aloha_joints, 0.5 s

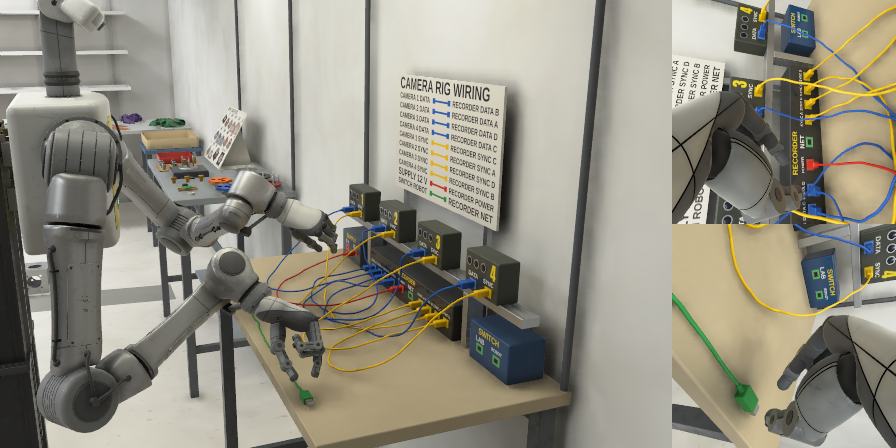R joints -10 18 -27 130 -37 -91 8, 415 -347 55, 0 -64 -77, 100 -1 0, 12, tips 15 30 134, 17 71 136, 7 47 80, -11 43 71. L joints 33 22 -55 121 -7 -82 5, 597 31 160, 59 32 -74, -58 81 -11, 13, tips 15 -30 134, 16 -72 135, 7 -47 80, -11 -44 71. Torso joints 820. Base. Camera 57 -1441 652, 35 90 -27, 93 -36 0
[0.568, 0.381, -0.954, 2.111, -0.119, -1.432, 0.084, 0.13, 0.015, -0.030, 0.134, 0.016, -0.072, 0.135, 0.007, -0.047, 0.080, -0.011, -0.044, 0.071, -0.179, 0.316, -0.471, 2.269, -0.639, -1.584, 0.141, 0.12, 0.015, 0.030, 0.134, 0.017, 0.071, 0.136, 0.007, 0.047, 0.080, -0.011, 0.043, 0.071, 0.820, 0.000, 0.000, 0.000]

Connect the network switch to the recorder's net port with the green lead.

[0.315, 0.517, -0.921, 2.263, -0.363, -1.465, 0.221, 0.12, 0.015, -0.030, 0.134, 0.017, -0.072, 0.135, 0.007, -0.047, 0.080, -0.011, -0.044, 0.071, -0.179, 0.317, -0.471, 2.268, -0.639, -1.583, 0.142, 0.12, 0.016, 0.030, 0.134, 0.016, 0.071, 0.136, 0.007, 0.047, 0.080, -0.011, 0.043, 0.071, 0.821, 0.000, 0.000, 0.000]
